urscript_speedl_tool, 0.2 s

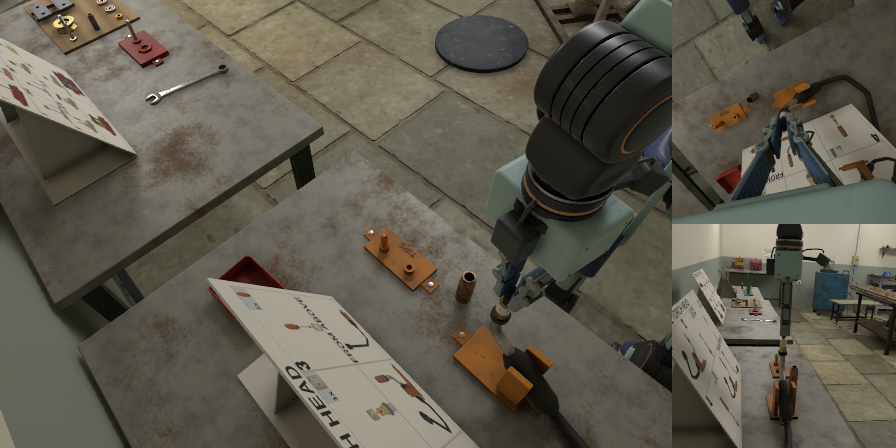R 162 485 237, 2 100 1, 51 0 -86, 10. Camera 699, -7 82 57, 100 8 0

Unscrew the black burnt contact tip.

speedl(in_tool([-0.003, -0.006, -0.001, 0.00, 0.00, -2.08]), a=5)
rq_move(255)
